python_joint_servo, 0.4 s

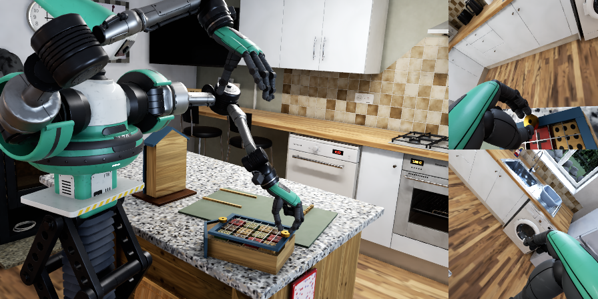R joints 121 22 -78 94 -96 100 -109, 430 8 526, 0 0 -100, 100 0 0, 96, tips 15 -12 123, 21 106 124, 4 106 125, -13 107 122, -28 104 102. L joints 97 69 -123 117 -142 57 -92, 459 297 111, 0 1 -100, -96 -29 0, 16, tips 15 -32 124, 24 -61 125, 7 -65 127, -10 -40 66, -22 -39 60. Torso joints 405. Base. Camera 797 -815 608, -43 87 -23, 89 46 5
right.servo_j([2.106, 0.384, -1.356, 1.643, -1.668, 1.749, -1.903])
right.gripper.move(0.096)
right.move_thumb(0.015, -0.012, 0.123)
right.move_index(0.021, 0.106, 0.124)
right.move_middle(0.004, 0.106, 0.125)
right.move_ring(-0.013, 0.107, 0.122)
right.move_little(-0.028, 0.104, 0.102)
left.servo_j([1.700, 1.197, -2.151, 2.040, -2.482, 1.000, -1.613])
left.gripper.move(0.016)
left.move_thumb(0.015, -0.032, 0.124)
left.move_index(0.024, -0.061, 0.125)
left.move_middle(0.007, -0.065, 0.127)
left.move_ring(-0.010, -0.040, 0.066)
left.move_little(-0.022, -0.039, 0.060)
torso.move(0.405)
base.move(0.000, 0.000, 0.000)

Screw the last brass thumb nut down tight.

right.servo_j([2.110, 0.381, -1.355, 1.639, -1.667, 1.752, -1.904])
left.servo_j([1.566, 0.936, -1.972, 1.885, -2.264, 1.561, -0.922])
left.gripper.move(0.014)
left.move_middle(0.006, -0.061, 0.125)
left.move_ring(-0.010, -0.041, 0.066)
torso.move(0.403)
